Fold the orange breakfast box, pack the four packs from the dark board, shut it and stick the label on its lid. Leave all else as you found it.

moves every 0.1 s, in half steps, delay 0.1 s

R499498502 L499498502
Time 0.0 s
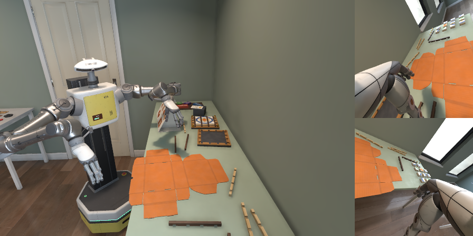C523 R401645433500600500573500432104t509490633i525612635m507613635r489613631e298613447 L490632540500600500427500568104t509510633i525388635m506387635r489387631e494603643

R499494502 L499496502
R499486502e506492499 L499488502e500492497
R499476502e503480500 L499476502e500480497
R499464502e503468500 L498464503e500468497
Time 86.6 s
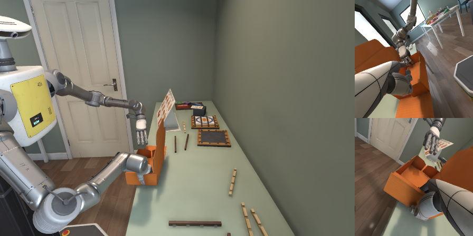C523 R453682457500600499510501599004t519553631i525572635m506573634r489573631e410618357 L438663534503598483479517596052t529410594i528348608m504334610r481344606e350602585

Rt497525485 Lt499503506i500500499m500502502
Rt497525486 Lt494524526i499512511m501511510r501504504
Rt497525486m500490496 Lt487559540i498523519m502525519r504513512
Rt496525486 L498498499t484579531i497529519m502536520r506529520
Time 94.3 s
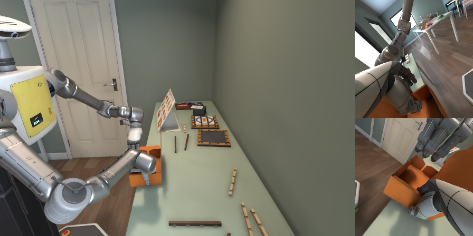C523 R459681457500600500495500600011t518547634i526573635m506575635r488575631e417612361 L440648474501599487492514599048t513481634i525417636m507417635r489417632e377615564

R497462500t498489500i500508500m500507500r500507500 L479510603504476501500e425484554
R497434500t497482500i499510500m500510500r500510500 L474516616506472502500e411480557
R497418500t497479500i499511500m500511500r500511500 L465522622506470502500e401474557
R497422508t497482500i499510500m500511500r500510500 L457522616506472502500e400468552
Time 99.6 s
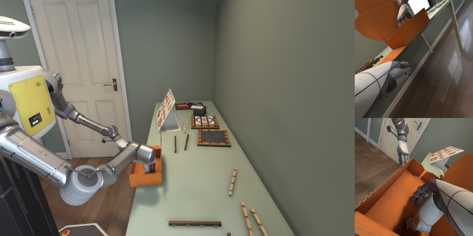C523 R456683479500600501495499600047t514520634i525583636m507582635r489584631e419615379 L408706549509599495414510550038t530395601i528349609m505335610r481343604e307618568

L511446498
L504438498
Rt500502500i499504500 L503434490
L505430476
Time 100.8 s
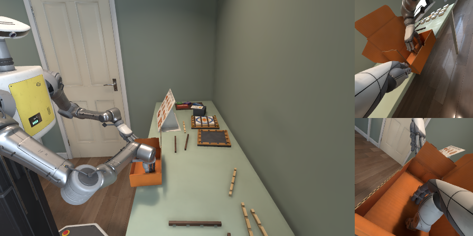C523 R456683479500600500495500600047t513519635i524583635m506582635r489584631e419614380 L414667536497600503418496557036t530395601i522352612m505335610r481344605e315612576

Rm500506501 L535434493509550511500i507492489
L541448490506552509500i507494491e604446547
L556450493502552504500i508496491e606458531
L568448497497550500500i506497492m501499500e607462519
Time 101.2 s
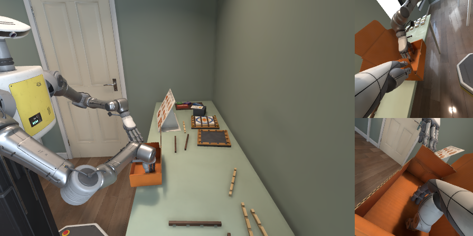C523 R456683479500600500495500600048t513519634i525584636m506583635r489584631e419615379 L422655535493599511442487580039t530395601i529344604m503336611r481344605e336601587

Ri501502500 L569450500496544499500i500501500e595468511
L560458501496534499500i497500502
L538474502497518500500i497500502
Rt500499500 L514488500498506499500i498502504
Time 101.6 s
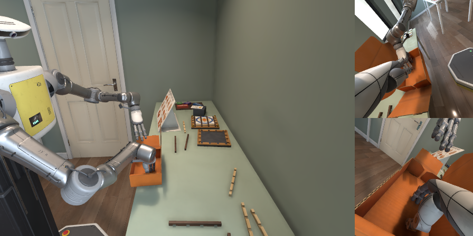C523 R456683479500600500495500600048t513519634i525584635m507583635r489584631e419615379 L434646535496599510465489593041t530395601i531343601m505334610r481344605e350597588

hold
L498500499500500500500
hold
Rt500499500i500501501 L501500498i500500499
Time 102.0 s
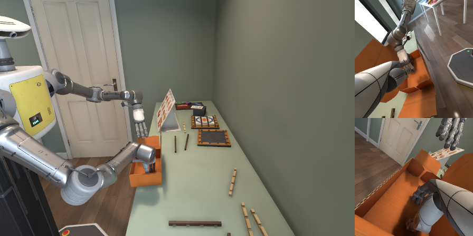C523 R456683479500600500495500600048t513519634i525584635m507583635r489584631e419615379 L435645535497600509468490594040t530395601i529344604m505334610r481344605e352596588

Lt498506507i499503504m500502502
Rm500504502 Lt492533526i498515515m501510510r501504505
Lt485569535i497528524m501527519r504517514
Lt483592525i497536524m501541521r506523518
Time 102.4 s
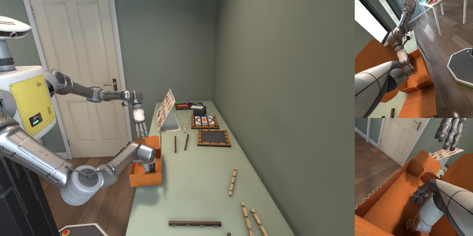C523 R456683479500600501495499600049t513519634i525583636m506583635r489584631e419615379 L436645535497599509468490594045t528405611i528349610m505338614r481345607e352596588

Lt487577508i498526514m501539514r506529516
Lr504524511
Lt497523495m501510501r502518507
hold
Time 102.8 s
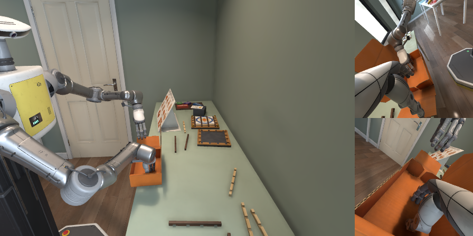C523 R456683479500600501495499600049t513518634i525583636m506583635r489584631e419615379 L436645535497599509468490594100t510502635i525387635m506385636r488381629e352596588

Rt500500501 L500500500t500503499i500502501m500502500r500505501
Ri501502500 L509504519496504499500t501496500i500505501m500505500r500506500
L520512544490508497500t501492501i500508501m500508500r500508500
R497520493 L536520577482512494500t502490500i500509500m500510500r500509500
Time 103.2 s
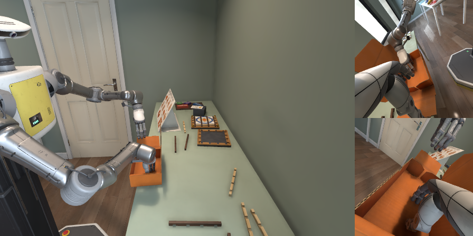C523 R456683479500600501495499600048t513519634i525583636m506584636r489584631e419615379 L437645537497600507469492595098t509505634i525391636m507390635r489390631e352595588

Ri500501500 L546526601475514494500t502490500i500509500m500511500r500510500
Rt500499500 L550530609473516493500t502490500i500510500m500511500r500510500
L549530601474516492500t501496500i500508500m500505500r500505500
Rt500499500m500503501 L534540576480512493500t501496500i500503500m500504500r500505500
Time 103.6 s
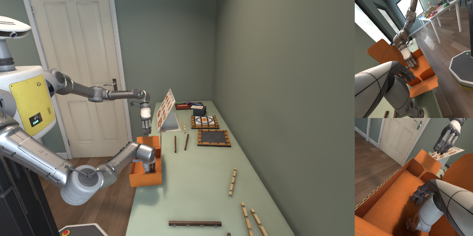C523 R456683479500600500495500600048t513519634i525583635m506583635r489584631e419615379 L445650554501600492478508597075t511494634i525403636m507403635r489402631e356596587

L520554548485506497500t499500500i500498500m500501500r500504500
L508566527490502497500t500492500i500502500m500503500
Ri500501500 L502566514491500499500t500499500i500499500m500501500r500501500
Rm501503501 L500546493496500499500i500502500m500502500
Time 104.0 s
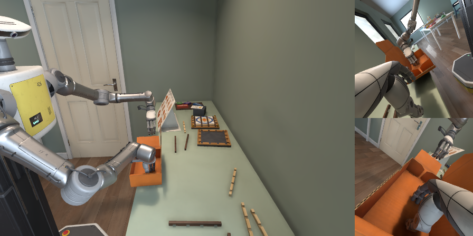C523 R456683479500600500495500600049t513519634i525583635m506583635r489584631e419615379 L450660566504597478484522596068t512490634i525405636m507406636r489407631e366600582

L501516471
L502486455
L503470443503500500500
L506466433507500500500
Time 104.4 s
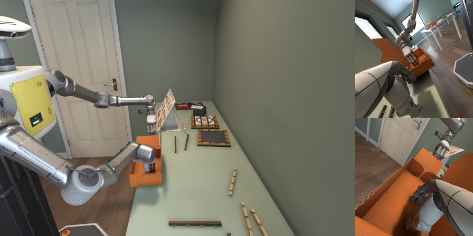C523 R456683479500600500495500600049t513519634i525584635m507584635r489584631e419615379 L450664560504597476484524596066t512490634i525407636m507408636r489407631e365603580

Ri499500501 L507472424512500501500
L508476420515500503500
Rm500502502 L508478420515500503500
L508480420518500503500
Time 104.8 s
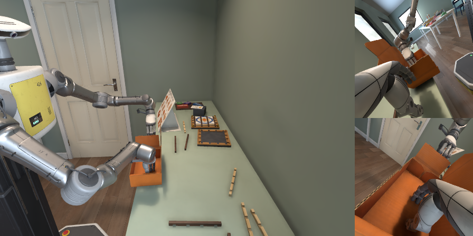C523 R456683479500600501495499600049t513519634i525583636m507584635r489584631e419615379 L452659545503599485484515597066t512490634i525407636m507408636r489407631e364604580

L508486420522500503500
L508496423519500504500
L508508427512500501500m500499499
Ri500501500m500502501 L504522439504500501500
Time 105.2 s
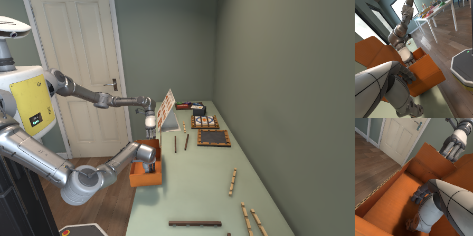C523 R456683479500600501495499600049t513518634i525583636m507583636r489584631e419615379 L453657532500600498483502599066t512490634i525407636m507409635r489407631e368604578

L503532451
L503540465
L502544480i501493500m500500501
Ri500501500 L500532493i501493499
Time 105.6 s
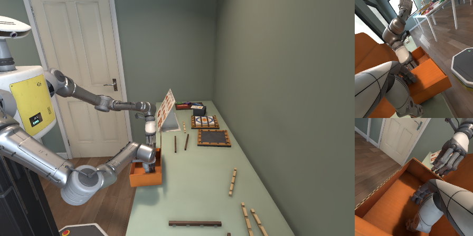C523 R456683479500600501495499600049t513518634i525583636m507583635r489584631e419615379 L454663522500600500483500599064t512490634i524413636m507407635r489407631e371609573

Rt500500501 L498516499
Li500499500
Li500502500
hold
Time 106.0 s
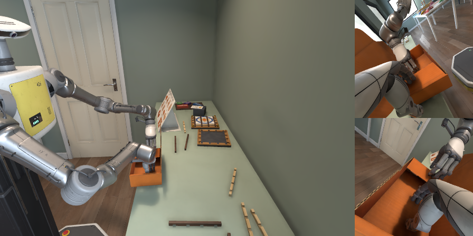C523 R456683479500600500495500600049t513519634i525583635m507584635r489584631e419615379 L454667521500600499484501599067t512490634i525406635m506408635r489407631e371610572

Rm500501501 Lt500499500m500501500r500501500
Rt500499500 L502504497502504501500t501495500i500504500m500504500r500504500
L505510496502508501500i500506500m500505500r500505500
L506514495t501495500i500506500m500505500r500505500
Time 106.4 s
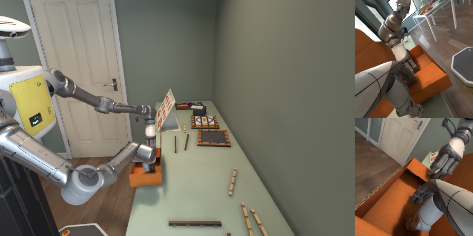C523 R456683479500600500495500600049t513519634i525583635m507584635r489584631e419615380 L454667521500600499486501599059t512487634i525411635m507411635r489411631e372611571

L503514495t501496500i500505500m500505500r500505500
Ri501500500 L502514494t501496500i500505500m500504500r500505500
Ri501500500 L500516493t501496500i500505500m500504501r500505500
Ri500499500 L500518493t501496500i500504500m500504501r500505500
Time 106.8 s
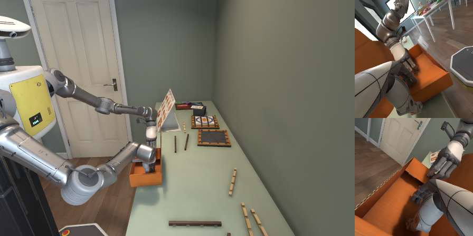C523 R456683479500600500495500600049t513518634i525583635m507583635r489584631e419615380 L455670519500600499487501599048t513482634i525418635m507417634r489417631e373612570

L500518493t501496500i500504500m500498501r500505500
Rm499500501 L500520493t501496500i500504500r500505500
L500524493i500499500r500505500
L500528497t501497500r500505500
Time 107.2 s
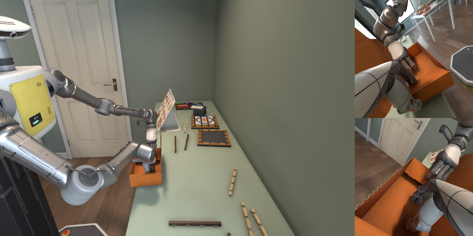C523 R456683479500600500495500600049t513518634i525583635m506583635r489584631e419615380 L455674518500600499487501599043t514477634i525421635m507416635r489423631e373613568

Rt500500499 L497528500t501497500r499500500
L498528503t501497500r500499500
L498528506t500497500r500499500
Rt500501500i500501500 L500522507t500497500
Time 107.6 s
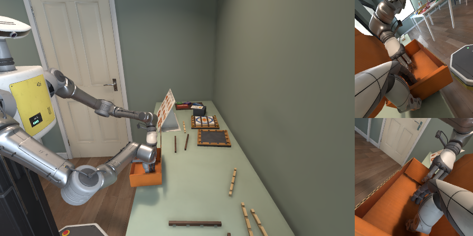C523 R456683480500600501495499600049t513518633i525583635m506583635r489584631e419615379 L455679518500600499487501599040t515474634i525419635m507415635r489422631e373615567

L500516507t500497500i500499500
Rt500501501 L499508504t500497500r500501500
Rt500502500i500499500 L499504504
Rt500507500i500496500m500498500 L500500507t500498500
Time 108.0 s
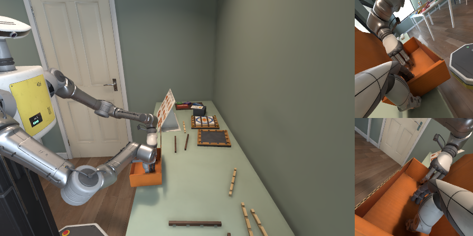C523 R456683479500600501495499600049t513518634i525583635m506583635r489584631e419615379 L455681519500600499487501599037t515471634i525419635m507415635r489421631e373615566

Rt501513499i499493500m500496500 L500500507t500498500r500501500
Rt501513498 L499500504t500498500r500501500
Rt501512499 Lt500498500
Rt500503500i500495500m500499500 L499500502t500498500
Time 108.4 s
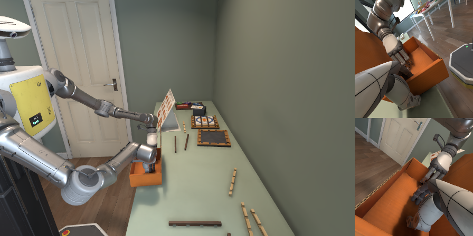C523 R456683480500600501495499600035t515529632i525581635m506580635r489584631e419615380 L455681521500600500487500599035t516468634i525418635m507415635r489420632e372615567

Rt498490502i500502501m500504501 Lr500501500
Rt498487502m500505501 Lt500499500i500499500
Rt497485502 Lt500499500
Rt497484501i500502500m500504500
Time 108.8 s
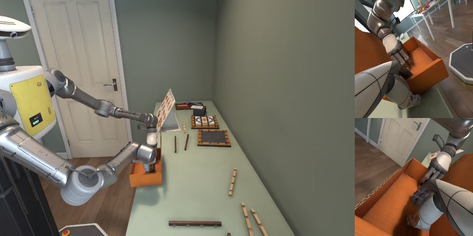C523 R456683480500600501495499600038t515528633i525582635m506582635r489584631e419615379 L455681521500600500487500599034t516467634i525418635m507415635r489419632e372615567

Rt497483501 Lt500499500
Rt497483501m500503501
Rt497483501i500503501
Rt497483501 Lt500499500
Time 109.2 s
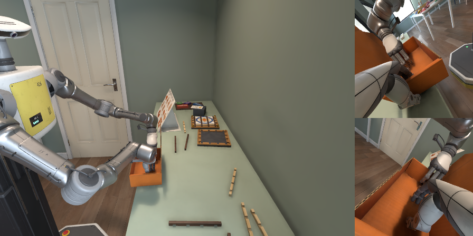C523 R456683480500600500495500600046t514521634i525582635m506584635r489584631e419615380 L455681521500600500487500599033t516466634i525417635m507415635r489419632e372615567

Rm501502501
hold
Ri500503500 Lt500499500
hold
Rt499492500i500504500m500501501
Lt500499500
Rt499493500
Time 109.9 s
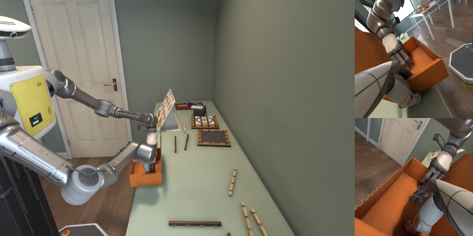C523 R456683480500600500495500600052t513515634i525583635m507584635r489584631e419615380 L455681521500600500487500599031t516464634i525417635m507415635r489419632e372615567

Rt499494500
Ri500504501 Lt500499500
Rt499495501m500500501
Rt499496501
Lt500499500
Rt499496500
Rt499497500
Rm500499501
Rt500498500 Lt500499500
hold
Rt500499500m499498501
hold
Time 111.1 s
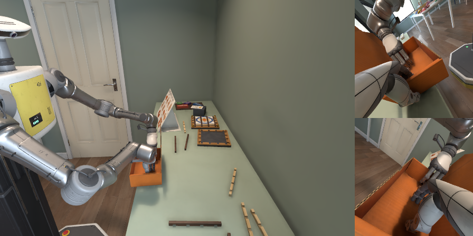C523 R456683480500600501495499600051t513516634i525583636m507584635r489584631e419615379 L455681521500600500487500599029t517461634i525417635m507415635r489419632e372615567

hold
Rt500500501 L499498502
Rt500501500 L499498504
Rm500497500 L500498507t500499500r500502499
Rt500502500 L500498510r500502499
L500496510t500493497i499506499m500504499
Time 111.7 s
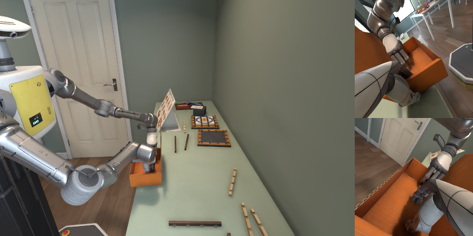C523 R456683479500600501495499600052t513516634i525583636m507584635r489584631e419615379 L455681522500600500487500599029t517461634i525416635m507415635r489416632e372615567

L499496512t502478490i498517497m500509498r500505499
Rt500502500 L499496512t504466481i498526494m499514496r500507498
Rt500502500m500497500 L500496514t503471483i498526494m499514496
Rt500502500i500501500 Lt502473485r500507499
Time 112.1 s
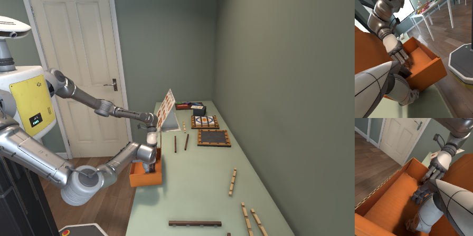C523 R456683479500600501495499600050t513518634i525585636m507584635r489584631e419615379 L455681523500600499487500599019t518452630i525417635m507416635r489416631e372614568

Rm499497500 Lt502476487m500510498r500506499
Ri500501499 L500492500t501480489i498518495m500507499r500504500
Rt501504500i500501500 Lt500480489i498519495m500508499r500504500
Lt500479488i498520494m500509498
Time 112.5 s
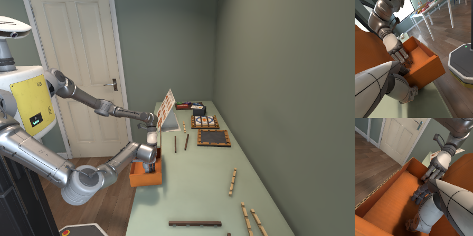C523 R456683479500600500495500600050t513517634i525584635m506583635r489584631e419615380 L454681524500600500487500599004t520445629i524426635m506424634r489423631e372614568

Ri500500501 Lt500478487r500505499
R499518492m500498501 Lt500477487i498520494
R491500491t501505500i500499500 Lt500477487r500505499
R484478491 Lt500477486i498521493m500509497
R477446494t500501500 Lt500476486
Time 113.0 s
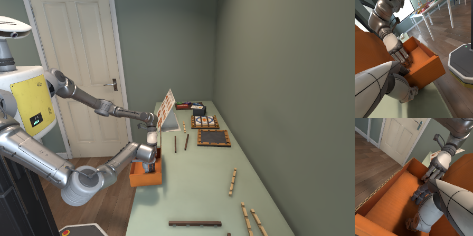C523 R455683479500600500495500600046t514520634i525584635m506582636r489584631e419615379 L455681524499600500487500599004t520446629i524426635m506425634r489424631e372614568

R472416498t500498500i500499500m500501500 Lt500476486
R470406498m500502499 Lt500476486m500508498r500504499
R469410502t500498500 Lt499476486
R465422515504504501500 L498500499t499476486
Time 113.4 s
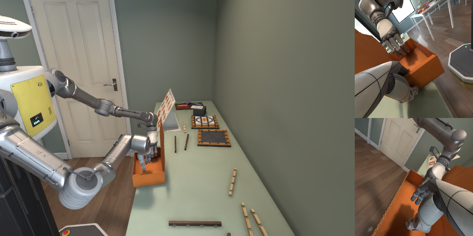C523 R449665479500600500495500600047t513519634i525583635m506582635r489584631e421611373 L454680525500600500487500599003t520446630i524426635m506426634r488426631e371614569

R460438528509510501500 Lt499476486
R461456534512516501500 L498500499t499476486
R466472535512516501500 L500500497t499476486
R477488523507510500500 Lt498476487i499521493
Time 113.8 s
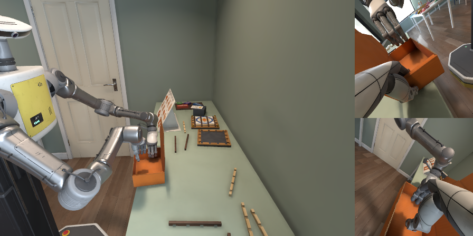C523 R443655485500600506503494600048t513519634i525583635m506583635r489584631e419613373 L455681525500600500487500599003t520446630i524426635m506426634r488426631e371614569

R489496509504504501500 L500500497t498476487
Lt498476486m500508497r500504499
Lt498476486i498522493
L511500498501502498500t498476486
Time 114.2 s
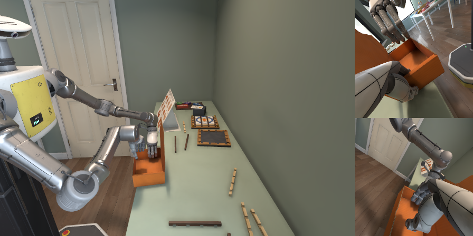C523 R441654487500600508506492599048t513519634i525583635m506583635r489584631e417616374 L455681525500600500487500599003t520446630i525426635m507426634r488426631e372614568

L526500498t497476486
L538500498500502500500t497476486
R500498500 L541500497500502500500t497476486r501505499
R507500517501500498500 L543500498t497476486
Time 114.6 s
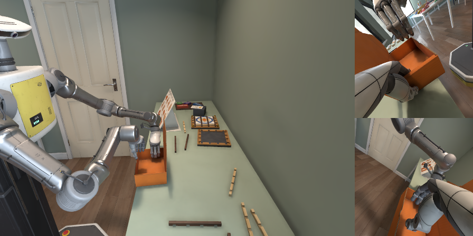C523 R441654487500600508506492599048t513519634i525583635m506583635r489584631e417616374 L462681524500600499489501599003t520446630i526427635m507426634r489426631e378613565

R517502542503498500500 L543498498501502498500t497477486
R529506570504498498500 L540500499t497477486
R540506589506496499500 L537500499502502501500t496477487m500508498
R538508588506496499500 L523498499502502501500t496476487r500506498
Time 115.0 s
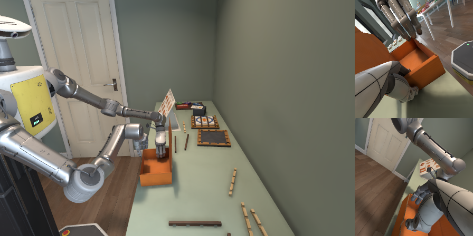C523 R447656500500599510505490599048t513519634i525583635m506583635r489584631e420614387 L470681525500600499490501600003t519446630i526427635m507426634r489426631e387611560

R533508575506498499500 L510498497t496476487
R520516548 L500500497501500498500t496476486
R508524523504500498500 Lt496476486
R500522503 Lt496476486
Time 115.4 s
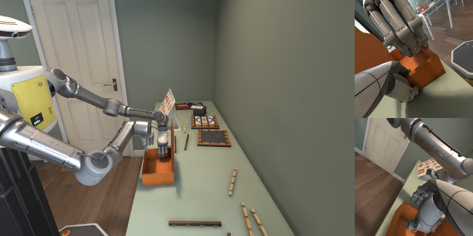C523 R452659512500599513503487599048t513519634i525583635m506583635r489584631e421611399 L472681525500600499491501600003t519446630i526427635m507426634r489426631e389611559

Lt496476486
R500500497 Lt496476487i497520493
Lt496476487
R498500499 Lt495479488m500507498r500505498
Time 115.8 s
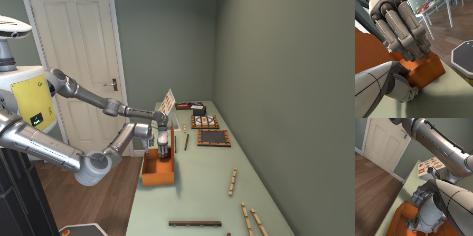C523 R452661512500599513503487599048t513519634i525583635m506583635r489584631e420612399 L472681525500600499491501600003t519446630i525427635m507426634r489426631e389611559

R502510497500494500500 Lt493486493i499515495m500504499r500504499
R505524496500488500500 Lt492493497i499511497m500502500r500503499
R505526496 Lt493497499i499507498m500501500r500502499
R501524496500496500500 Lt494499499i499505498m500499500r500501499
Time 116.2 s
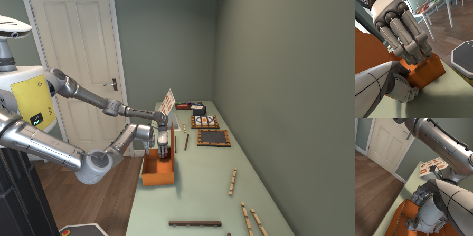C523 R453664512500599513498487599048t513519634i525583635m506583635r489584631e421611400 L472681524500600499491501600005t519448631i525427635m507426635r489426631e389611559

R497520493 Lt495500500i500504499
R497524490 Lt495498499r500499500
R498532489 Lt496499500i500502500m499501500r500498501
R498538489m501501501 Lt496498499i500501500
